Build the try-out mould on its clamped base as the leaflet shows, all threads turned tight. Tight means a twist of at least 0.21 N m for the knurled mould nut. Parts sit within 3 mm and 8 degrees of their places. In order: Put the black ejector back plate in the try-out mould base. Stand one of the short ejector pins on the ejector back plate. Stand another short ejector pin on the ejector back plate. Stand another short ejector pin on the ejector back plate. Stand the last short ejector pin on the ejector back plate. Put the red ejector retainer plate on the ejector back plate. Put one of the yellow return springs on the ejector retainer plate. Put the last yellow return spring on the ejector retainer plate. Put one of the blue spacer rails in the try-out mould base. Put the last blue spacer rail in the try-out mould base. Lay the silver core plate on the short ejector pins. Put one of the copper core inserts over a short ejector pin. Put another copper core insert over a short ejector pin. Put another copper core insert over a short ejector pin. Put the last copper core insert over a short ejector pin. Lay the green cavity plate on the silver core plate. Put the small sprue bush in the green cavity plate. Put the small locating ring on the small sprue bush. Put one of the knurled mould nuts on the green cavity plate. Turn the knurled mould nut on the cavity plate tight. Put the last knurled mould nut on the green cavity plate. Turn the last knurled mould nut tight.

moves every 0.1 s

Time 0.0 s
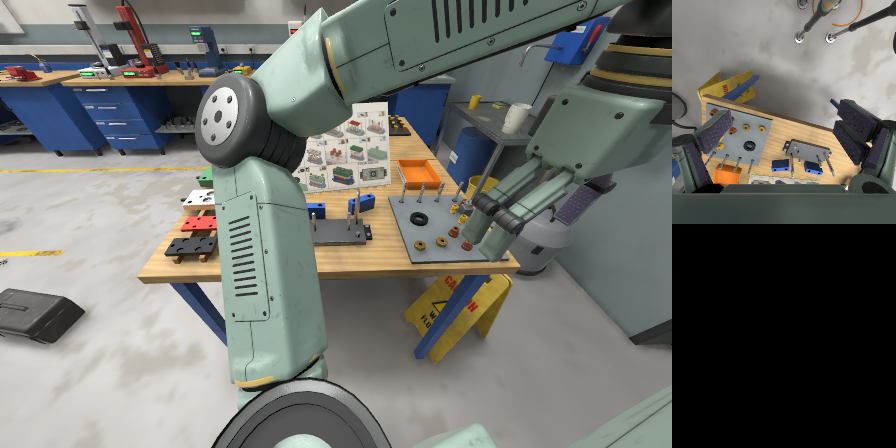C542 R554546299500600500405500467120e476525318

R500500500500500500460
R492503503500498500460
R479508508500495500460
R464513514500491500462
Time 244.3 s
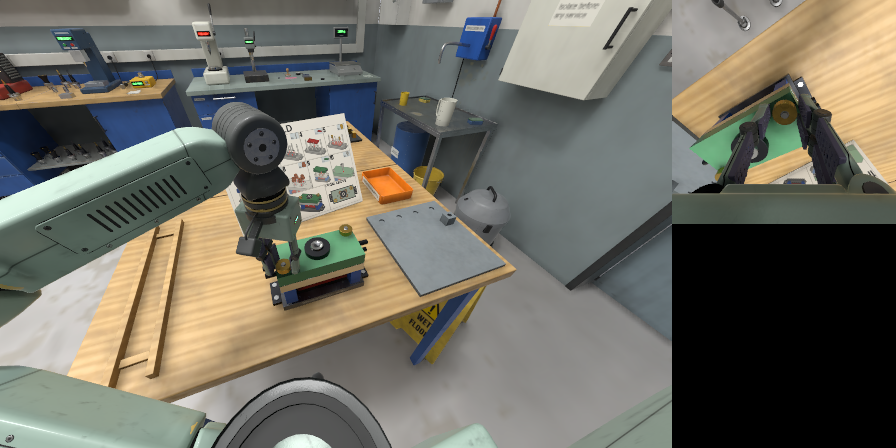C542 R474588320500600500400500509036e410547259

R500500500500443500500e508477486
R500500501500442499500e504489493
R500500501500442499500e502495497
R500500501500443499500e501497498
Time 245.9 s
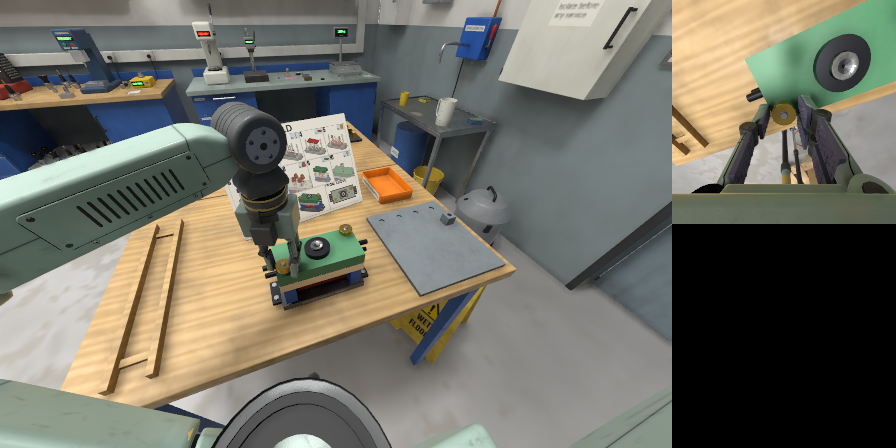C542 R474588321500600500600500504036e412540255

R500500499500443500500e498503502
R500500499500442500500e500498499
R500500500500442499500e502496497
R500500500500443499500e501499499
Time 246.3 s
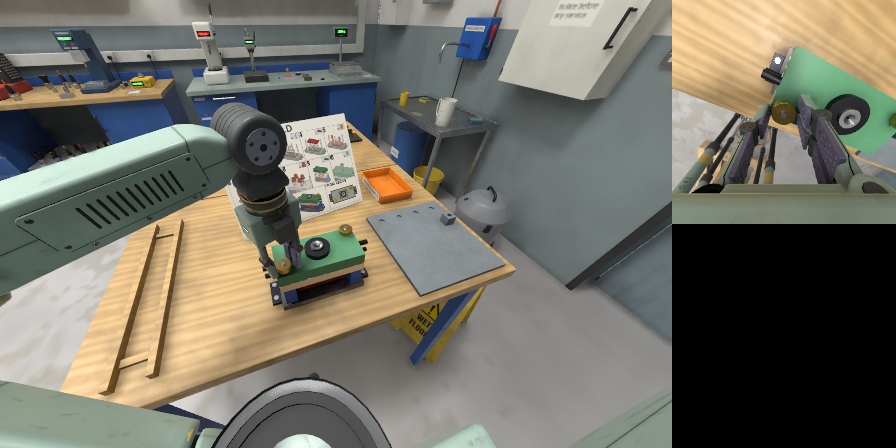C542 R474588320500600501564499576036e412541255

R500500500499446500500e500499500
R500500500499458500500e499502502
R500499500500471500500
R500500500500486500500
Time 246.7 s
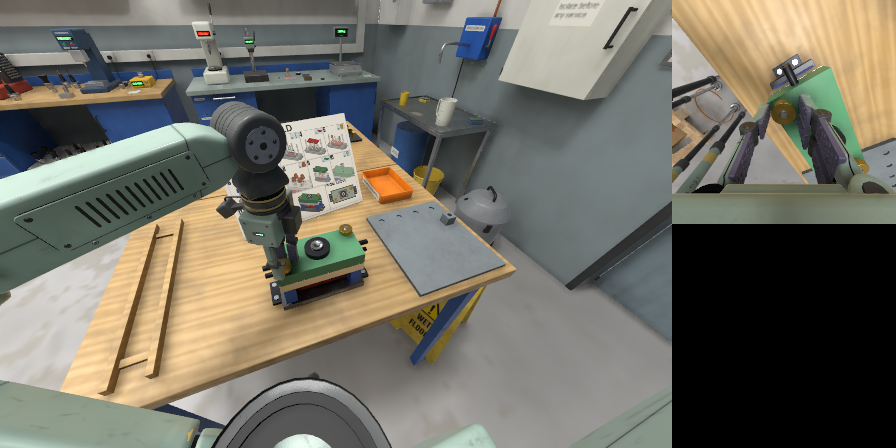C542 R474588320500600500516500599036e413540255

hold
hold
hold
R500499500500501500481
hold
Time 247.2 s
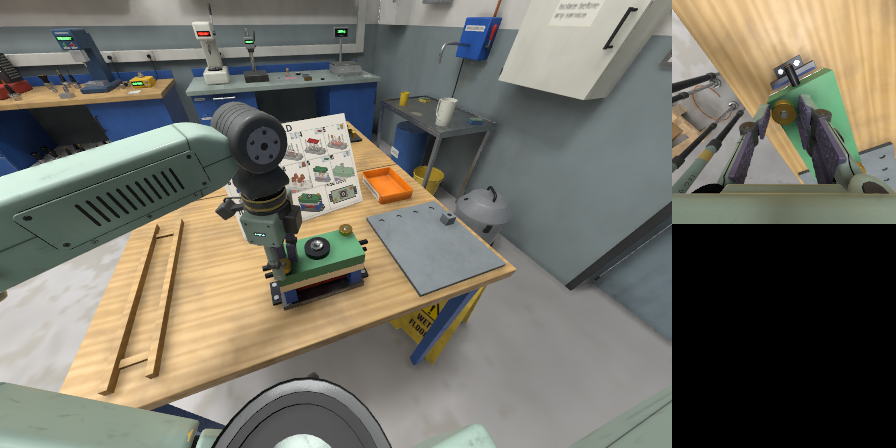C542 R474588320500600500515500599035e413539254

hold
hold
hold
hold
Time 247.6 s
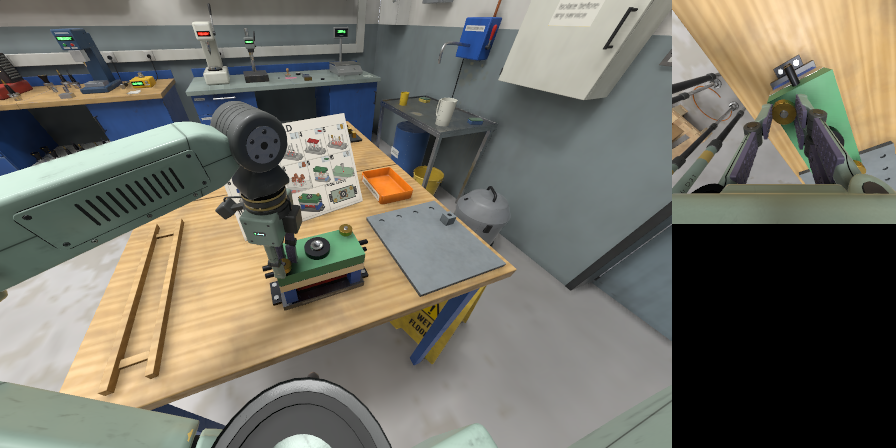C542 R474588320500600500515500599028e413539254

hold
hold
R500500500500512500500
R500500500501535500500e490525514
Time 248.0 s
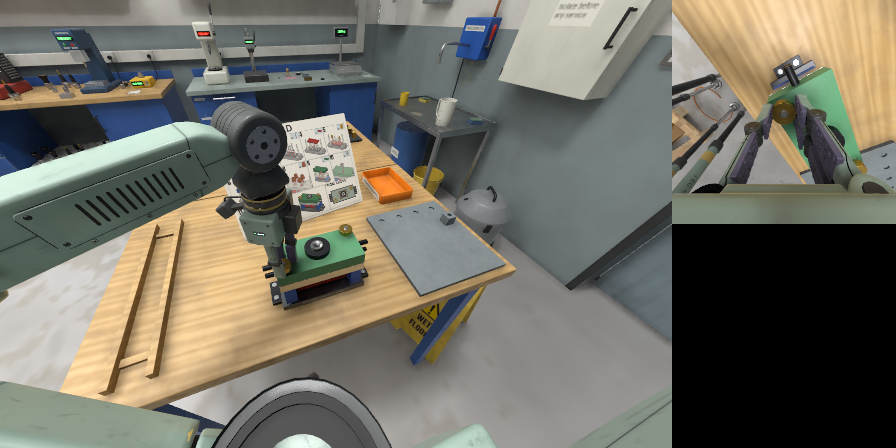C542 R474588320500600500521500598027e413540255

R500501500501553500500
R500501500500559500500e492524515
R500501500500559500500e498507503
R500501500500559500500e499502501
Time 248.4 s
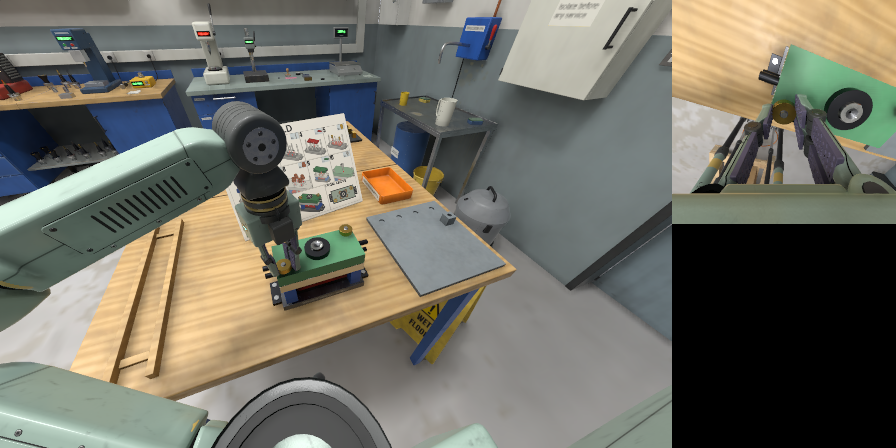C542 R474588320500600500585500553027e410549261

R500501501500560500500e499502501
R500501501500561500500e499502502
R500501501501560500500e500501500
R500501501501561500500e500499499
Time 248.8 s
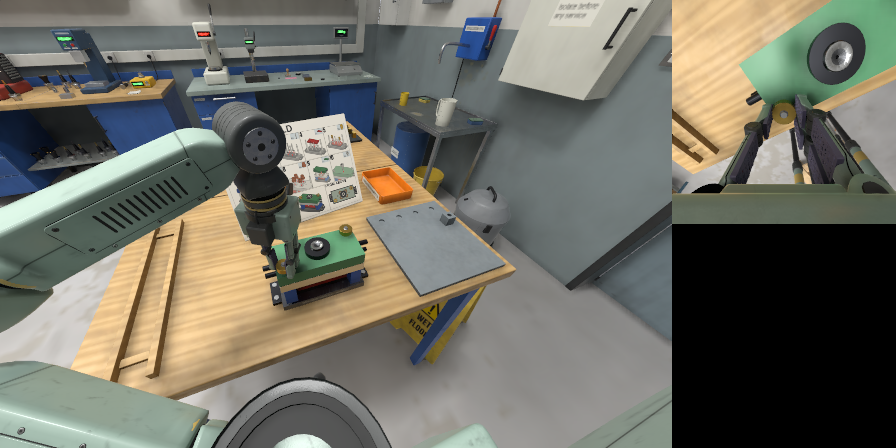C542 R474588320500600500596500471027e409550261

R500501501501560500500e501497498
R501501501501561500500e500502502
R501501501501561500500e500503502
R501501501501560500500e500499500
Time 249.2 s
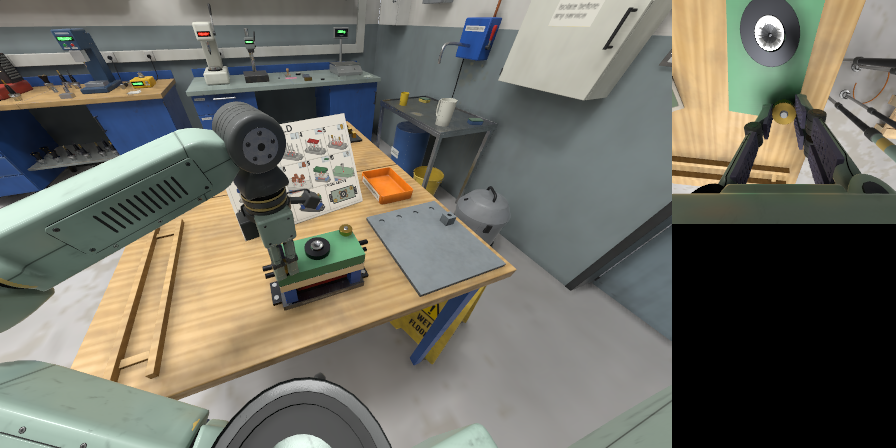C542 R474588320500600500540499408027e409550262

R501501501501549500500e499503502
R501500501501533500500e499503502
R501500501501521500500e501496497
R501500501501515500500e501494495
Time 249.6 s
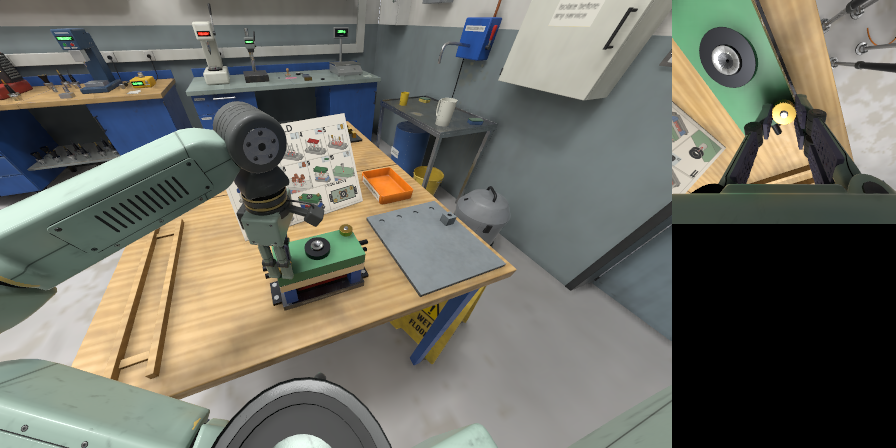C542 R474588320500600499488499401027e410550262

R501500501501514500500
R501500501501514500500
R501500501501514500500e499503501
R501500501501514500500e501495495
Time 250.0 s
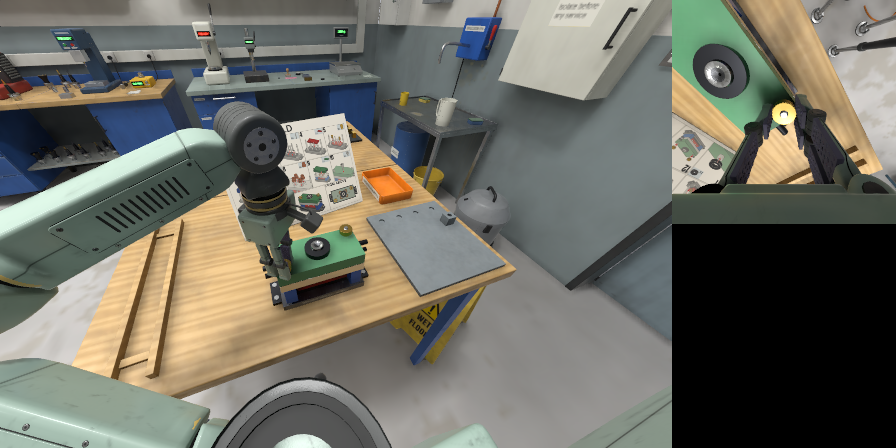C542 R474588320500600500469500405027e409551262

R501500500501514500500e501493494
R501500500501514500500
R501500500501514500500
R501500501500515499500e499504502
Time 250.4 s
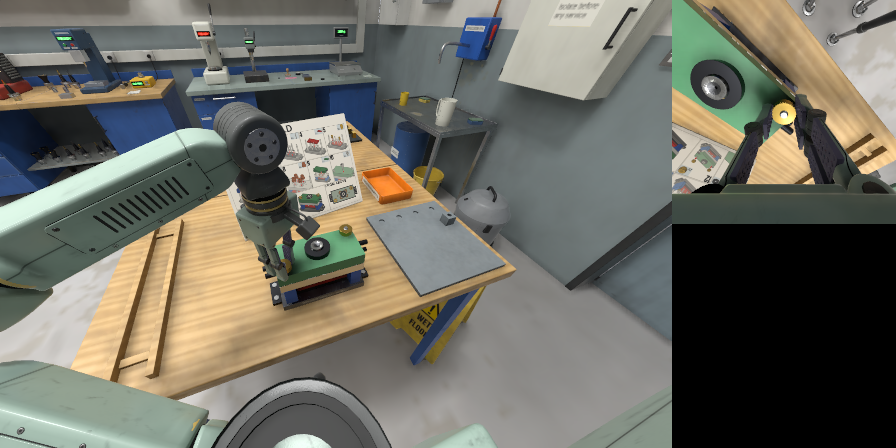C542 R474588320500600500451500413027e409550262

R501500501500513499500e500498498
R501500500501509500500e501495496
R501500500501507500500e501496496
R501500500500506500500
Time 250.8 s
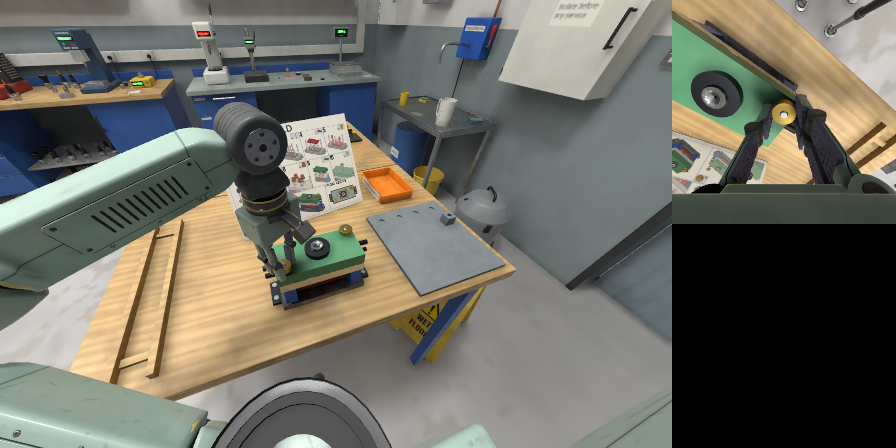C542 R474588320500600500440500420027e410549260

R500500500500499500500e500501501
hold
hold
hold
hold
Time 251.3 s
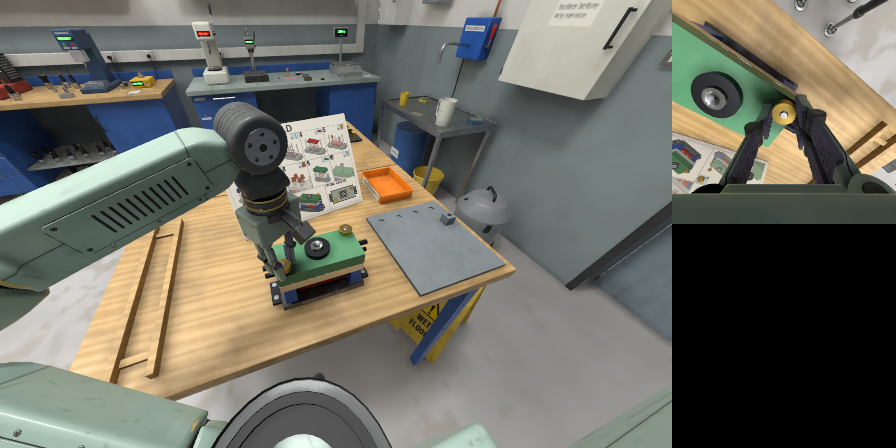C542 R474588320500600500440500420027e410549261

R500500500500498500510
hold
R500500500500499500500
hold
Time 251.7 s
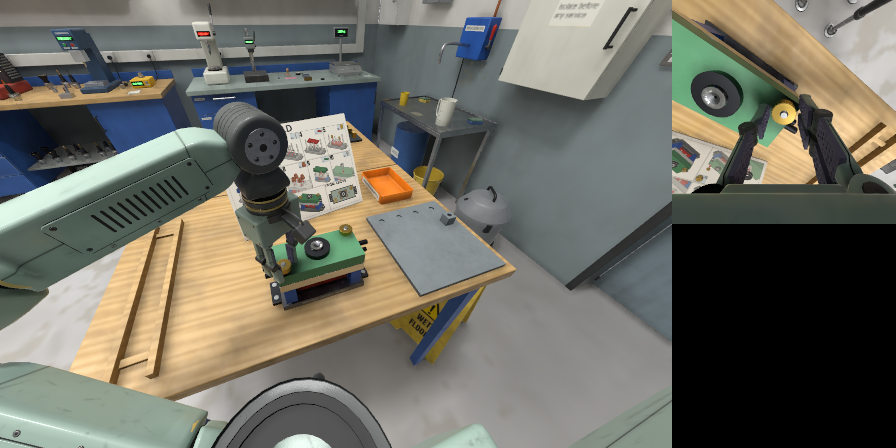C542 R474588320500600500441500419037e410549261

R500496500
R500485500
R501474500
R502465500
